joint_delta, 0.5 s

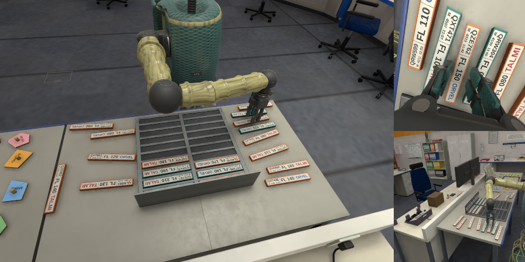R joints 99 4 84 112 -83 -81 14, 477 246 51, 0 0 -100, 100 6 0, 40. Torso joints 541. Base. Camera 1127 -271 817, -61 20 -77, 25 97 5

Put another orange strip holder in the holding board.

R486498485500480510503500 B500500500
